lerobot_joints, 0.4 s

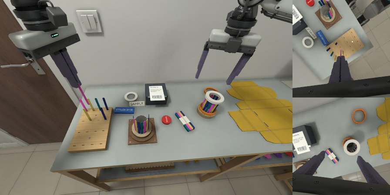R joints 113 51 -100 85 -76 99 -119, 501 -319 1047, 0 0 -100, -45 -89 0, 108. L joints 126 36 -112 90 119 -91 -71, 478 198 1081, 0 0 -100, -88 48 0, 1. Torso joints 351. Base. Camera 150 -9 1321, 69 -7 -72, -11 -99 0
{"right_j1.pos": 113.0, "right_j2.pos": 50.7, "right_j3.pos": -100.2, "right_j4.pos": 85.1, "right_j5.pos": -76.3, "right_j6.pos": 99.2, "right_j7.pos": -118.9, "right_grip.pos": 84, "left_j1.pos": 126.3, "left_j2.pos": 36.3, "left_j3.pos": -112.2, "left_j4.pos": 89.8, "left_j5.pos": 118.5, "left_j6.pos": -91.3, "left_j7.pos": -70.6, "left_grip.pos": 1, "t1.pos": 350.8, "forward.pos": 0.0, "left.pos": 0.0, "turn_left.pos": 0.0}

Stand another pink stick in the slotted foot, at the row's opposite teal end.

{"right_j1.pos": 112.9, "right_j2.pos": 50.8, "right_j3.pos": -100.2, "right_j4.pos": 85.1, "right_j5.pos": -76.3, "right_j6.pos": 99.1, "right_j7.pos": -119.0, "right_grip.pos": 84, "left_j1.pos": 123.0, "left_j2.pos": 21.1, "left_j3.pos": -106.6, "left_j4.pos": 85.5, "left_j5.pos": 121.0, "left_j6.pos": -89.3, "left_j7.pos": -76.7, "left_grip.pos": 0, "t1.pos": 351.2, "forward.pos": -0.2, "left.pos": 0.0, "turn_left.pos": 0.0}
